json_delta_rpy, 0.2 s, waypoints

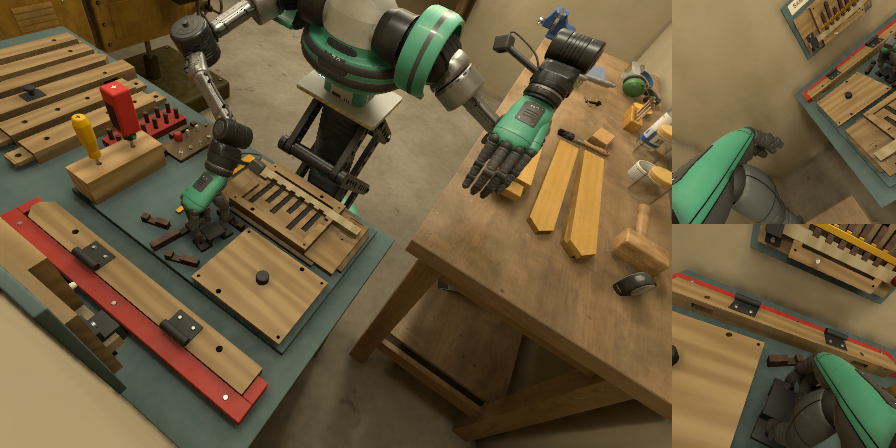R 589 32 846, 5 25 -97, 98 -19 0, 22, tips 15 20 124, 15 72 125, 6 44 69, -10 40 62, -21 39 56. L 314 441 1141, 0 0 -100, -100 1 0, 96, tips 15 12 123, 21 -106 124, 4 -106 125, -13 -107 122, -28 -104 102. Base. Camera 907 410 1515, -61 -20 -77, -54 82 21

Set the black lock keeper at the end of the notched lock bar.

{"right": {"position": {"x": 0.2, "y": 0.2, "z": 6.1}, "rotation": {"roll": 0.5, "pitch": -0.1, "yaw": 0.8}, "grip": 0.08, "thumb": {"thumb_x": 1.1, "thumb_y": 17.6, "thumb_z": -3.9}, "index": {"index_x": 2.0, "index_y": -17.0, "index_z": -4.0}, "middle": {"middle_x": 0.0, "middle_y": 0.0, "middle_z": -2.9}, "ring": {"ring_x": 0.0, "ring_y": 1.0, "ring_z": -3.9}, "little": {"little_x": -0.2, "little_y": 1.0, "little_z": -2.7}}, "left": {"position": {"x": -0.1, "y": 0.0, "z": 0.0}, "rotation": {"roll": 0.2, "pitch": 0.1, "yaw": 0.5}}, "base": {"forward": 0.0, "left": 0.4, "turn_left": 0.0}}
